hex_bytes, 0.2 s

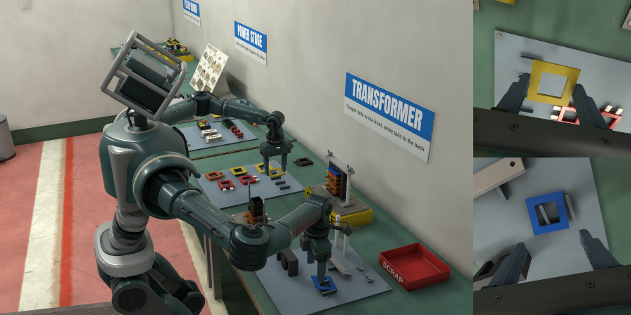R 194 899 1129, 0 100 0, 19 0 -98, 76. L 120 876 1710, 0 100 0, -94 0 -34, 61. Base. Camera 1776, -2 43 90, 100 4 0

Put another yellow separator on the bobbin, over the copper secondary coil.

8008008008008008004FBA118C975F8008008008A9800800800
